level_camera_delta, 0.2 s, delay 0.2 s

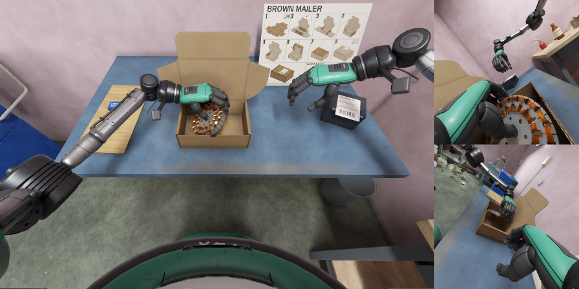R 250 353 378, -20 98 4, -94 -20 28, 42, tips 14 18 124, 21 76 125, 4 75 125, -13 76 121, -27 77 109. L 4 421 404, 59 81 1, -81 59 -3, 54, tips 14 -6 125, 22 -76 125, 4 -75 125, -13 -71 121, -28 -83 110. Base. Head 0 52. Camera 1335, 0 83 55, 100 0 0

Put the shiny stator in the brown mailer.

R500499499500500500501t500500500i500500500m500500500r500500500l500500500 L511525500500500521485t503456489i499520496m500510497r500503499l500501500 B500500500
